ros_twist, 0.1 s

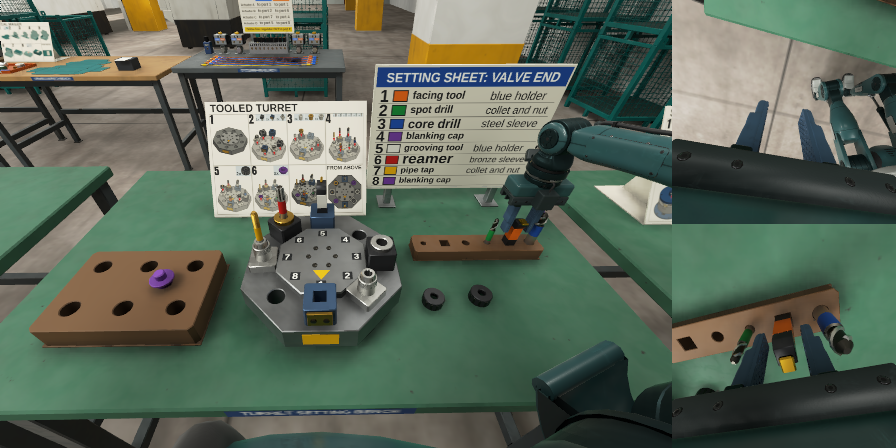R 413 -591 84, 0 0 -100, -37 -93 0, 38. L 353 367 215, 0 1 -100, -35 -94 0, 36. Base. Head -22 40. Camera 108 -32 504, 71 -28 -64, -37 -93 0

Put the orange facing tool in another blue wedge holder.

right_twist: {linear: {x: 0.000, y: -0.001, z: -0.005}, angular: {x: 0.00, y: 0.00, z: 0.00}}
right_gripper: {position: 0.000}
left_twist: {linear: {x: 0.000, y: 0.000, z: 0.000}, angular: {x: 0.00, y: 0.00, z: 0.00}}
left_gripper: {position: 0.036}
cmd_vel: {linear: {x: 0.000, y: 0.000}, angular: {z: 0.00}}
head: {pan: 0.00, tilt: 0.00}
